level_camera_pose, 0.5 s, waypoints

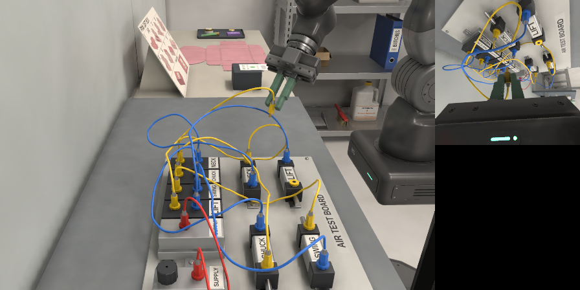R 124 325 815, -44 72 -53, 85 16 -50, 12. Base. Camera 524, 0 47 88, 100 0 0
R531581454456572447585516450012 B500500500

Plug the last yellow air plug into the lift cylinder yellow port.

R543601435450567445575502434000
